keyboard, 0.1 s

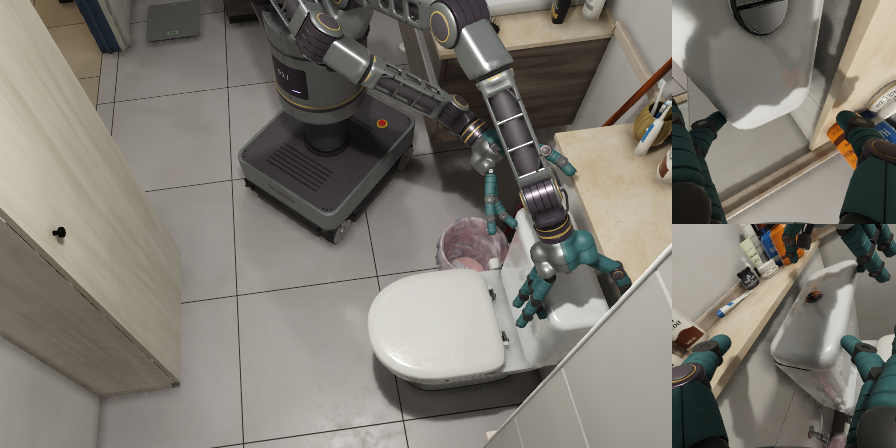R 505 1416 911, 66 23 -72, -72 49 -50, 184, tips 0 -104 232, 37 164 206, 0 108 233, -37 164 206. L 562 1421 585, 43 80 -42, 89 -46 5, 183, tips 0 103 232, 37 -162 208, 0 -108 233, -37 -160 211. Camera 2260, -4 86 51, 100 5 0

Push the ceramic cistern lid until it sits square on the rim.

R> d1 r1 x17 middle 0 -2 1 L> d2 x17 ring 0 -1 0
